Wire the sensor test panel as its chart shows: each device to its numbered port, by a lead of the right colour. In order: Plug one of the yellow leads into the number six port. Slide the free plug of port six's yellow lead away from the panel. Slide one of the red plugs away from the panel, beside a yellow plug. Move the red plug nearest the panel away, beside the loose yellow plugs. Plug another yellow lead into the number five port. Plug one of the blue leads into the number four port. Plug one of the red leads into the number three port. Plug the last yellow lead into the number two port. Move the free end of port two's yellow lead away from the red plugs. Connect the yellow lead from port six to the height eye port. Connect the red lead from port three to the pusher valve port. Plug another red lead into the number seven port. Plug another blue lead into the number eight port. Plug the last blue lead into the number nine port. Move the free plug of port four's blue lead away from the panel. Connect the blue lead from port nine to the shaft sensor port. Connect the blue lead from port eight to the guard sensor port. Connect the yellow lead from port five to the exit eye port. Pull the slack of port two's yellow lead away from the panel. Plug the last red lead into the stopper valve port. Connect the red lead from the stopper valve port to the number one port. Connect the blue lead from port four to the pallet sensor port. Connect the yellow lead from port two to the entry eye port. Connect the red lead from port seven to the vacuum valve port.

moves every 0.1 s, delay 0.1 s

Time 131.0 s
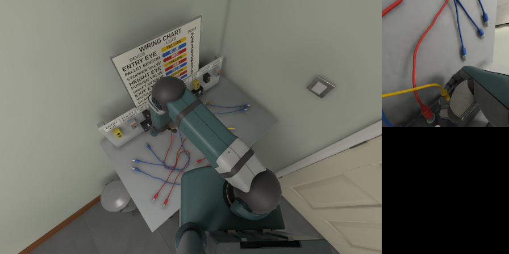C562 R454726369506562578434561456005t517529607i519554608m506543574e488591321

Rt501513493i503487491m500500497
Rt501514493i503484490m500500497
Ri504483489m500500497
Ri504482489m500500497
Rt501514492i504482488m500500497
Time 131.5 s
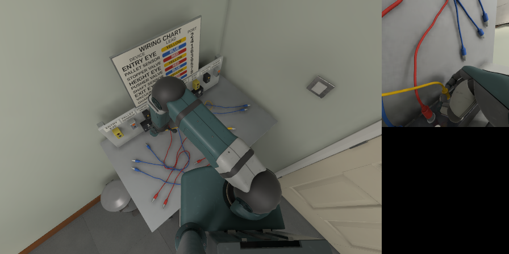C562 R454726369506563578434561456001t518533606i519555608m506544569e488591321

Ri504481487m500500497
Rm500500497
Rt501515491m500500497
R500499500i504480486m500501498
R500498500
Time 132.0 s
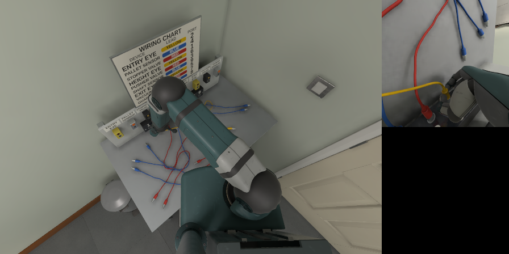C562 R454726369506563578434561456001t518533606i519555609m506544564e488591321

R499497502i504480485m500501499
R497496503t502517490i505479484
R495496506
R494496509500501500500
R493496510
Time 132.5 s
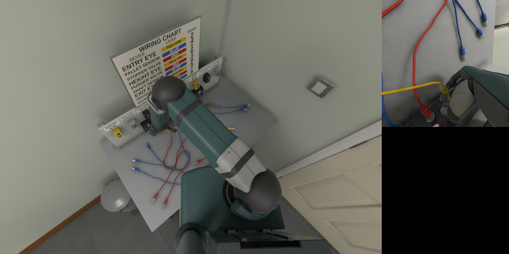C562 R453725370507563577435561456002t518534606i519556609m506545563e488591321

R492495511t502517489i505479485
R492495511
hold
hold
hold
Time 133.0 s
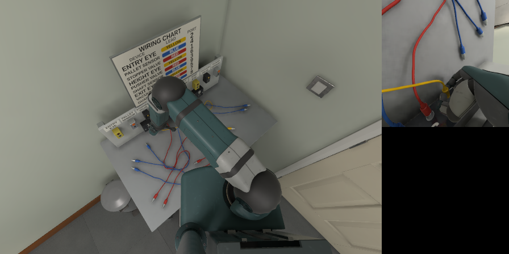C562 R453725371507564577435561455001t520535605i519556609m506545563e488591321

hold
R495496507
R497496506
R498496506
R498497506
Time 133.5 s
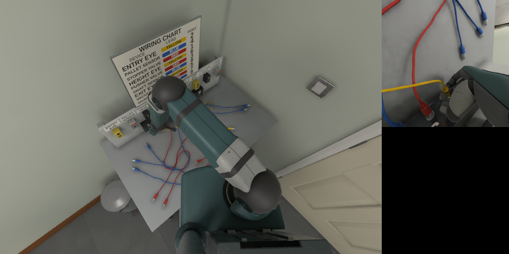C562 R453725371507563577435561456001t520535605i519556609m506545563e489591321

R496497508
R494497510
R493497512
R492497513
hold
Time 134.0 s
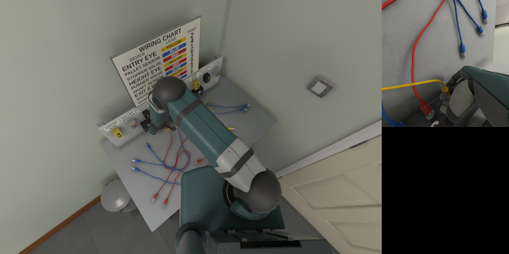C562 R453725372507563577435561456001t520535604i519556609m506545563e488591322

hold
hold
hold
R495496508t500511495i503485491
R497496506t500503499i501496498
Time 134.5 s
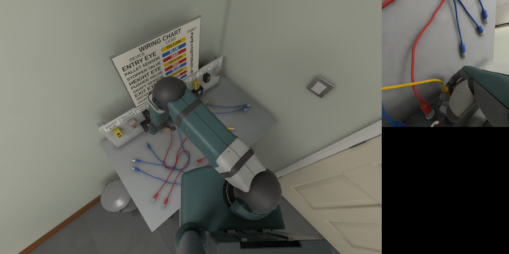C562 R452725372507563577435562456001t520535604i519556609m506545563e488592322

R499496504t500498500i500501500
R500497502t500496500i500502499
Rt499493501i499506499m500500501
R501499500t497491501i498509498m500499505
Rt497496501i498508498m500500506
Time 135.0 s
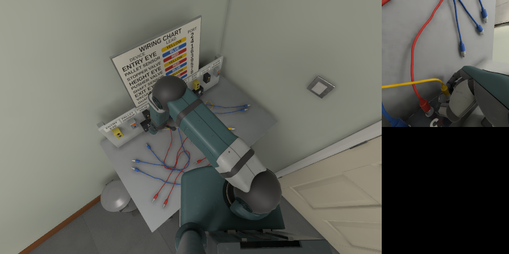C562 R453724372507563578434561456010t520529605i518563609m506545563e489591321

Rt498500501i499503499m500500506
Ri500499500m500500506
Rm500499505
R500497498
R498492494500499500500
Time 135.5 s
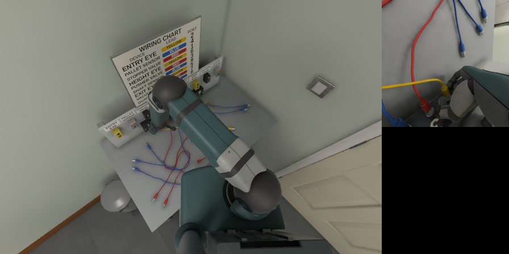C562 R453724372507563578434561456013t517527606i517567608m506544573e489591321

R499487490m500500501
R501483487500500501500
R509483488499504503500
R520485491498511505500
R532491496496519508500
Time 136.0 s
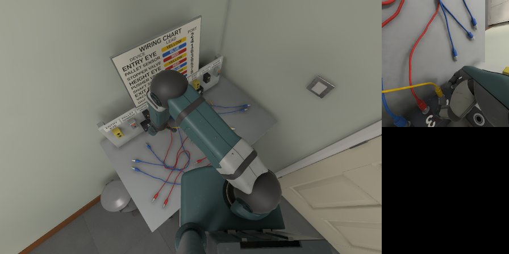C562 R455717366508564577431559458013t517528606i517567608m506543574e490583318

R541497502495527512500
R547501507495532514500
R550502509495534516500
R552502509495535516500
R552502508495535517500
